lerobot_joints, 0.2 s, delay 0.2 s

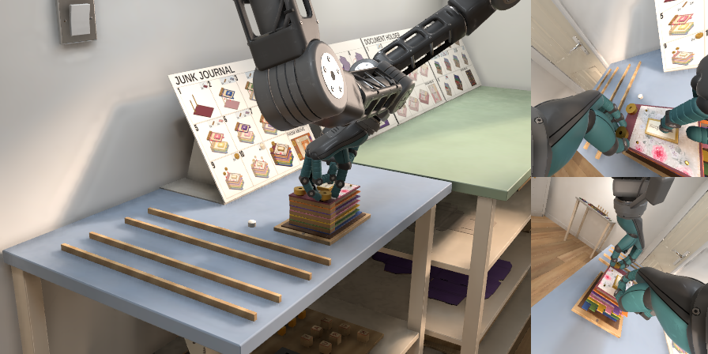R joints 16 59 -78 111 88 -34 -81, 182 -133 77, -5 15 -99, -26 95 16, 0, tips 33 78 95, 29 110 121, 5 40 64, -10 38 59. L joints -25 1 -67 96 -52 -108 125, 106 -16 91, 0 0 -100, -46 -89 0, 19, tips 15 -28 125, 24 -62 126, 6 -63 125, -10 -40 66. Torso joints 649. Base. Camera -704 787 496, 74 -60 -32, -63 -78 0
{"right_j1.pos": 16.1, "right_j2.pos": 59.2, "right_j3.pos": -78.0, "right_j4.pos": 111.1, "right_j5.pos": 88.1, "right_j6.pos": -33.6, "right_j7.pos": -81.3, "right_grip.pos": 0, "right_thumb_x.pos": 32.6, "right_thumb_y.pos": 77.9, "right_thumb_z.pos": 94.8, "right_index_x.pos": 28.8, "right_index_y.pos": 109.7, "right_index_z.pos": 121.3, "right_middle_x.pos": 5.4, "right_middle_y.pos": 40.0, "right_middle_z.pos": 64.3, "right_ring_x.pos": -10.1, "right_ring_y.pos": 38.0, "right_ring_z.pos": 58.8, "left_j1.pos": -24.6, "left_j2.pos": 0.5, "left_j3.pos": -66.8, "left_j4.pos": 95.7, "left_j5.pos": -52.1, "left_j6.pos": -108.3, "left_j7.pos": 125.4, "left_grip.pos": 20, "left_thumb_x.pos": 15.2, "left_thumb_y.pos": -28.3, "left_thumb_z.pos": 124.6, "left_index_x.pos": 24.4, "left_index_y.pos": -61.8, "left_index_z.pos": 126.0, "left_middle_x.pos": 6.4, "left_middle_y.pos": -63.0, "left_middle_z.pos": 125.4, "left_ring_x.pos": -9.8, "left_ring_y.pos": -40.0, "left_ring_z.pos": 65.6, "t1.pos": 648.7, "forward.pos": 0.0, "left.pos": 0.0, "turn_left.pos": 0.0}

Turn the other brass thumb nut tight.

{"right_j1.pos": 16.3, "right_j2.pos": 59.0, "right_j3.pos": -78.5, "right_j4.pos": 111.0, "right_j5.pos": 85.8, "right_j6.pos": -33.4, "right_j7.pos": -79.5, "right_grip.pos": 0, "right_thumb_x.pos": 32.9, "right_thumb_y.pos": 78.0, "right_thumb_z.pos": 95.1, "right_index_x.pos": 28.5, "right_index_y.pos": 102.4, "right_index_z.pos": 124.1, "right_middle_x.pos": 5.4, "right_middle_y.pos": 40.1, "right_middle_z.pos": 64.3, "right_ring_x.pos": -10.0, "right_ring_y.pos": 37.3, "right_ring_z.pos": 59.2, "left_j1.pos": -17.1, "left_j2.pos": 17.4, "left_j3.pos": -79.7, "left_j4.pos": 106.6, "left_j5.pos": -50.5, "left_j6.pos": -91.3, "left_j7.pos": 97.9, "left_grip.pos": 2, "left_thumb_x.pos": 16.3, "left_thumb_y.pos": -43.8, "left_thumb_z.pos": 120.3, "left_index_x.pos": 22.2, "left_index_y.pos": -55.7, "left_index_z.pos": 123.9, "left_middle_x.pos": 6.4, "left_middle_y.pos": -58.6, "left_middle_z.pos": 123.0, "left_ring_x.pos": -9.9, "left_ring_y.pos": -40.3, "left_ring_z.pos": 61.8, "t1.pos": 648.4, "forward.pos": 0.0, "left.pos": -0.2, "turn_left.pos": 0.0}
